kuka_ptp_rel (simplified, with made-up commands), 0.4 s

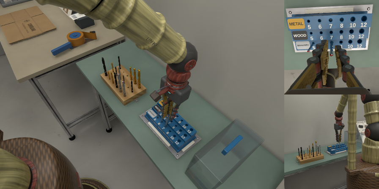R joints -3 18 26 92 0 44 -10, 606 35 992, 0 0 -100, 23 -97 0, 14. Torso joints 261. Camera 360 -275 1576, 25 59 -77, 92 -40 -1

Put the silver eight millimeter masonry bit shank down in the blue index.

PTP_REL {A1 -3.16, A2 -3.16, A3 -1.99, A4 0.39, A5 -0.05, A6 4.76, A7 3.21}
